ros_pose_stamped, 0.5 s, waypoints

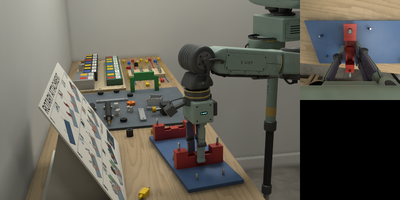R 680 428 43, 0 0 -100, -3 -100 0, 24. Base. Camera 1058 1336 483, -26 -92 -29, -96 29 -5
pose: {position: {x: 0.6799, y: 0.4279, z: 0.0432}, orientation: {x: -1.000, y: 0.017, z: 0.001, w: 0.002}}
gripper: {position: 0.0237}
base: {forward: 0.0000, left: 0.0000, turn_left: 0.000}

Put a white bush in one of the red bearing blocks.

pose: {position: {x: 0.6799, y: 0.4279, z: 0.0429}, orientation: {x: -1.000, y: 0.017, z: -0.001, w: 0.001}}
gripper: {position: 0.0378}
